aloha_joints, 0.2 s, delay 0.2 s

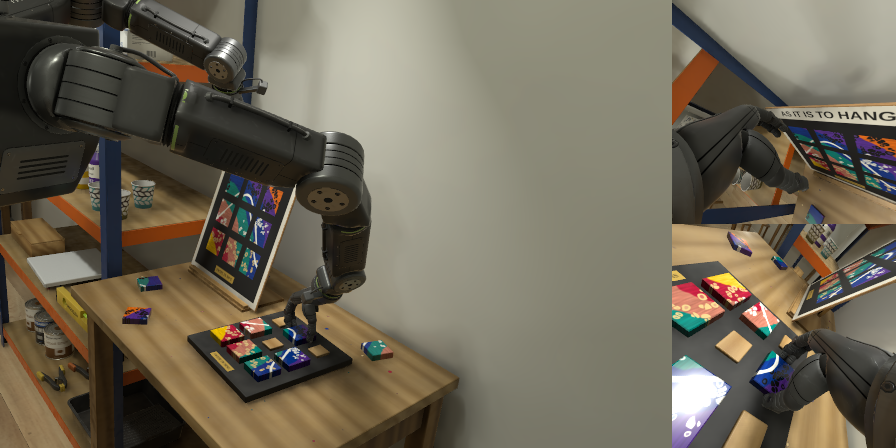R joints 72 49 -125 70 -20 28 79, 487 -287 34, 0 0 -100, 37 93 0, 52, tips 13 7 105, 20 72 106, 5 72 105, -8 36 48, -18 35 43. L joints 116 3 -120 80 84 -76 105, 594 -2 373, 0 0 -100, -87 -50 0, 65, tips 12 0 105, 20 -78 105, 5 -78 105, -8 -34 55, -18 -33 50. Torso joints 875. Base. Camera -392 -788 607, 85 43 -31, 48 -87 11
[2.026, 0.050, -2.100, 1.389, 1.475, -1.323, 1.841, 0.81, 0.012, 0.000, 0.105, 0.020, -0.078, 0.105, 0.005, -0.078, 0.105, -0.008, -0.034, 0.055, -0.018, -0.033, 0.050, 1.260, 0.859, -2.183, 1.230, -0.349, 0.491, 1.371, 0.65, 0.013, 0.007, 0.105, 0.020, 0.072, 0.106, 0.005, 0.072, 0.105, -0.008, 0.036, 0.048, -0.018, 0.035, 0.043, 0.875, 0.000, 0.000, 0.000]

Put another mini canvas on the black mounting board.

[2.026, 0.052, -2.101, 1.389, 1.474, -1.322, 1.841, 0.81, 0.012, 0.000, 0.105, 0.020, -0.078, 0.105, 0.005, -0.078, 0.105, -0.008, -0.034, 0.054, -0.018, -0.033, 0.050, 1.469, 0.845, -2.361, 1.513, -0.421, 0.292, 1.588, 0.67, 0.013, 0.005, 0.105, 0.020, 0.073, 0.106, 0.005, 0.073, 0.105, -0.008, 0.034, 0.053, -0.018, 0.033, 0.048, 0.875, 0.000, 0.000, 0.000]
